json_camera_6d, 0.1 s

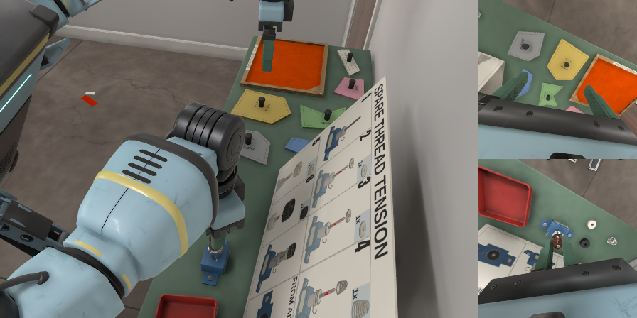R -39 121 622, -2 72 70, -45 -63 63, 18. L 63 -238 861, -3 72 69, 6 -69 72, 110. Camera 602, 3 -72 -69
{"right": {"position": [-0.039, 0.121, 0.622], "rotation": [-0.892, 0.305, -0.334, -0.452, -0.628, 0.633], "gripper": 0.018}, "left": {"position": [0.063, -0.238, 0.861], "rotation": [-0.998, -0.061, 0.024, 0.060, -0.691, 0.721], "gripper": 0.110}}

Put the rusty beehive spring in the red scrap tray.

{"right": {"position": [-0.039, 0.104, 0.603], "rotation": [-0.892, 0.304, -0.336, -0.452, -0.629, 0.632], "gripper": 0.011}, "left": {"position": [0.063, -0.238, 0.861], "rotation": [-0.998, -0.061, 0.025, 0.060, -0.690, 0.721], "gripper": 0.110}}
